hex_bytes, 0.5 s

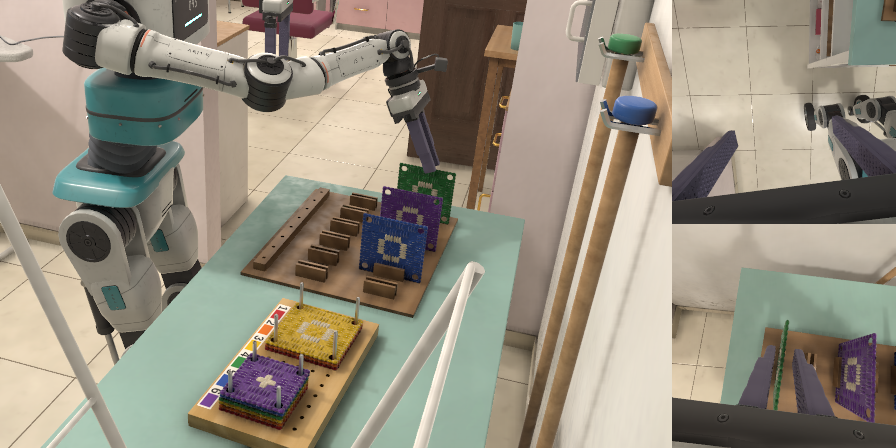R 237 632 1445, 40 91 -15, -33 -1 -94, 24. L -118 553 1850, 0 100 0, -17 0 -99, 128. Base. Camera 775, 3 48 88, 100 -6 0

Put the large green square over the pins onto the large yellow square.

7828008F0800800800CF6800800800800800800000800800800
